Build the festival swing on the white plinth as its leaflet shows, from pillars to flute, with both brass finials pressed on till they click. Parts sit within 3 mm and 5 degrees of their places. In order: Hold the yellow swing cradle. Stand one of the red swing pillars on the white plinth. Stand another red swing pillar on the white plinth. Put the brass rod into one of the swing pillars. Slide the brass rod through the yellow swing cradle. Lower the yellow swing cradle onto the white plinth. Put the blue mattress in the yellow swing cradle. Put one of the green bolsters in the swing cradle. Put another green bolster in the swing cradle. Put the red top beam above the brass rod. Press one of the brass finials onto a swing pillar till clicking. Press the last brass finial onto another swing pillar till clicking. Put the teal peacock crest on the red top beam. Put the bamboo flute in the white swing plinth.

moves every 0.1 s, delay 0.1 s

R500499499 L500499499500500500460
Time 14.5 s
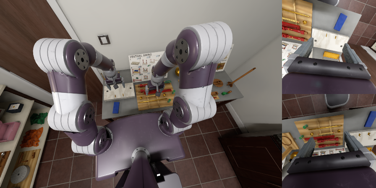C563 R522652331500600501402500479094e533535296 L455653341500600499402500480094e451543297

L497501501501500500460
L493505505503500500460
L485512512507501501476
L476519520511501502500
L469525526514501503500
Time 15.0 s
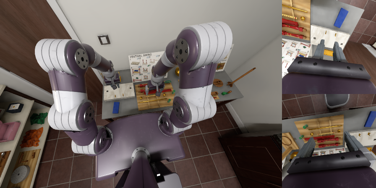C563 R522652331500600501402500479094e532535297 L449658346499600508402500481030e448546300

L465528530517502503500
L464529531518502503500
L463529532518502503500
Re500500501 L463528532518502503500e477532517
Re500500502 L462528532518502503500e475537515
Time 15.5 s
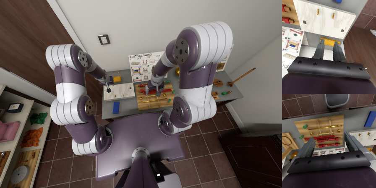C563 R522652331500600501402500479094e533535296 L431674363495593536401501484030e438559311

L461527532518501503500
L461527531518501503500
L462527531519502503500
L463527531519502503500
L464527530518501504500
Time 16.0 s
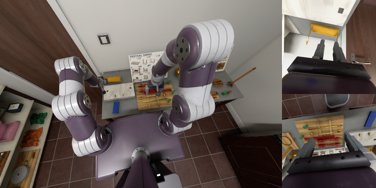C563 R522651331500600501402500479094e533535296 L412689380494578563401502488030e424581318

L465526529517501504500
L469524526516501503500
L474520522514501502500
L480517521511501502500
L485516521508501502500
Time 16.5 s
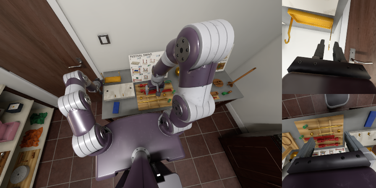C563 R522651331500600501402500479094e533535296 L398700393492561579400500490030e415601320

L490513519505500501500
L495510516
L499506510
hold
hold
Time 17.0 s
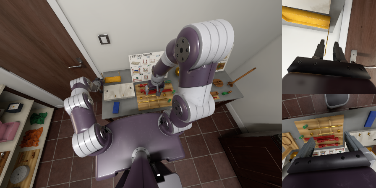C563 R522651331500600501402500479094e533535296 L394707401492556582400500491030e414615321

hold
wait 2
L501498499
hold
L501498499
hold
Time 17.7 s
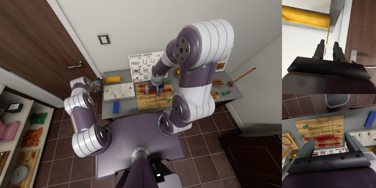C563 R522651331500600501402500479094e533535296 L394706402492556582400500490030e414615321

hold
L502501503
L503504508
L503508515
L503512518501500500500
L501512519
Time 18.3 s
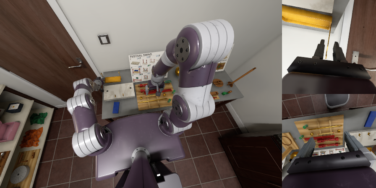C563 R522651331500600501402500479094e533535296 L395710408492556583400500491030e416622322

L500511517
L499508513
L500506509
hold
hold
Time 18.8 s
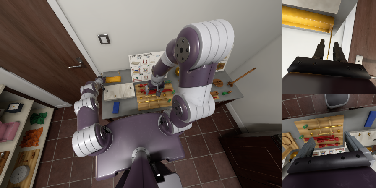C563 R522651331500600501402500479094e533535296 L395715414492556583400500491030e418633321

L500498500
hold
hold
L501499498500500500470
hold
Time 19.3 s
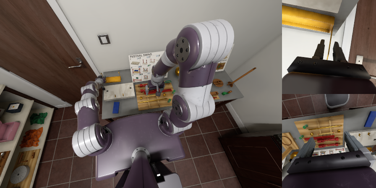C563 R522651331500600501402500479094e533535296 L395715414492555583400500490026e418633321

hold
hold
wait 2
R501500499500500500460
R501500499500500500460
R501499499500500500460
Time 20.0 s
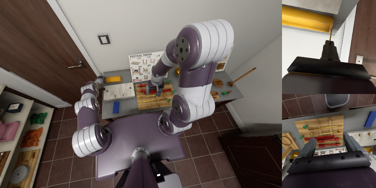C563 R522651331500600500402500479071e533535296 L395715414492555583400500490003e418633321

R500499498500500500485
hold
hold
L501495499
L500489499
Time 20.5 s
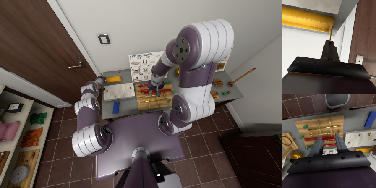C563 R522651331500600500402500479041e533535296 L395715414492556583400500490003e418633321

L500478499
R501499499 L501467499
L499459496500498499500
L495457490500497499500
L488459481500495500500
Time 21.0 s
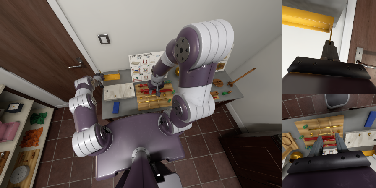C563 R522651331500600500402500479041e533535296 L394698412490555583401500488003e416613323

L482462472500492500500
L478464466500490500500
L476464463500490499500
L475464462500489499500
L474464461500489500500
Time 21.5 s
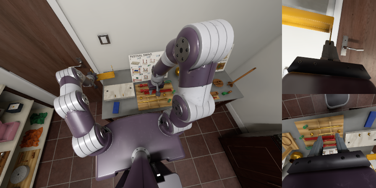C563 R522651331500600500402500479041e533535296 L383680395477556580404500472003e413589317

L474463461500488500500
L475463461500488500500
L475463461500489500500
L475464461500489500500
L475464461500488500500
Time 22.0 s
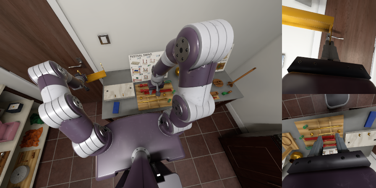C563 R522651331500600500402500479041e533535297 L370661375462556574411500454003e411569304

L475463461500488500500
L475463460500489500500
L475463460500489500500
L475463460501488500500
L475463460501488500500
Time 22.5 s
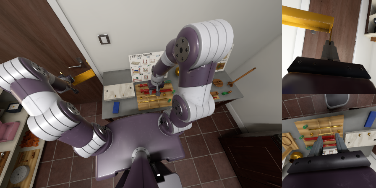C563 R522651331500600500402500479041e533535297 L358645357449556566420499439003e412556293

L475463460500488500500
L476463460500488500500
L476463459500488499500
L475462459500488500500
L476462459500489500500
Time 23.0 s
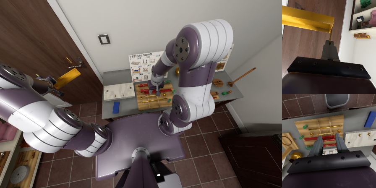C563 R522651331500600500402500479041e533535297 L344625335436556553436500423003e418542275

L476462458501489500500
L476462458501488500500
L476462458500488500500
L476463460500488500500
L478466462501489500500
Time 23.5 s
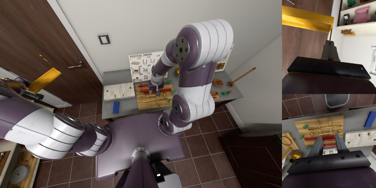C563 R522651331500600500402500479041e533535297 L332607315427556540452500412003e424536265

L482472468501491501500
L488480477500494501500
L493487486500496500500
hold
hold
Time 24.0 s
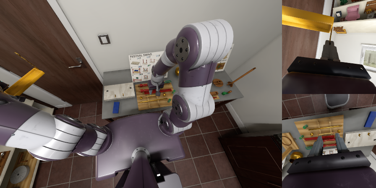C563 R522651331500600500402500479041e533535297 L326598305424556533460500408003e426534262

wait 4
R502499499
hold
R502499499
hold
hold
hold
B505494506
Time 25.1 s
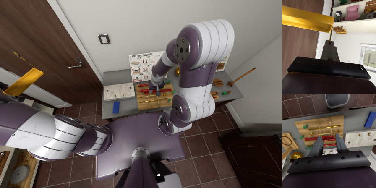C563 R523651331500600500402500479041e533535297 L326598305424556533460500408003e426534262

B515483517
B526471529
B534463537
B538458542
R502501503 L503499506 B540456544
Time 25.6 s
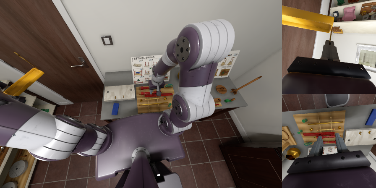C563 R523651332500600501402500479041e535535302 L326598305424556533460500408003e429534264

B537459541
B530467534
B521477524
B510489512
hold
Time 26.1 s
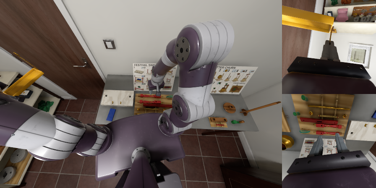C563 R522652330500600500402500479041e532534295 L325598304424556532461499408003e425534260

hold
L499499496501500500500
hold
hold
hold
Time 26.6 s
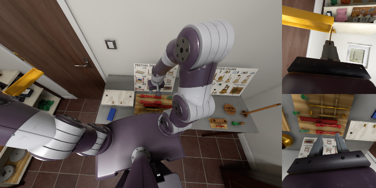C563 R523651331500600501402500479041e534535298 L326598305424556533461500408003e427534263

hold
hold
R500501498499502501500 L501499498
R499505499498505502500
R497510501497509503500
